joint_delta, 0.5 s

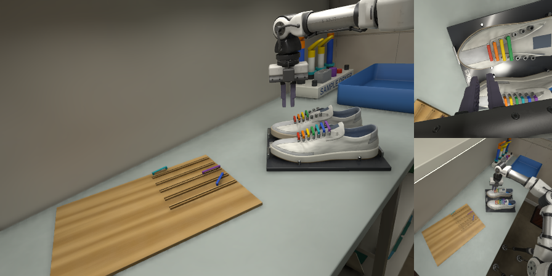R joints 78 105 -99 73 -73 86 49, 699 -414 941, 1 0 -100, -83 -55 -1, 14. Torso joints 613. Base. Camera 261 297 1212, 71 -58 -40, -67 -72 -14

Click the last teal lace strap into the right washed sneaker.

R408521495546517488737506 B500500500
